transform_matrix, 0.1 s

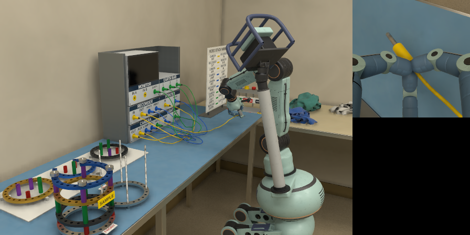R 252 -227 57, -15 -58 -80, 22 77 -60, 1, tips 0 -7 129, 8 4 132, -9 3 132. Base. Camera -363 1648 606, 47 -84 -28, -87 -49 0
matrix: -0.963 0.224 -0.151 0.252 0.270 0.767 -0.582 -0.227 -0.015 -0.601 -0.799 0.057; gripper: 0.001; thumb: 0.000 -0.007 0.129; index: 0.008 0.004 0.132; middle: -0.009 0.003 0.132
base: 0.000 0.000 0.000

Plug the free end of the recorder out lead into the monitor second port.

matrix: -0.996 0.078 0.040 0.286 0.036 0.781 -0.624 -0.184 -0.080 -0.620 -0.780 0.082; gripper: 0.000; thumb: 0.000 -0.001 0.125; index: -0.006 -0.004 0.121; middle: 0.005 -0.003 0.121
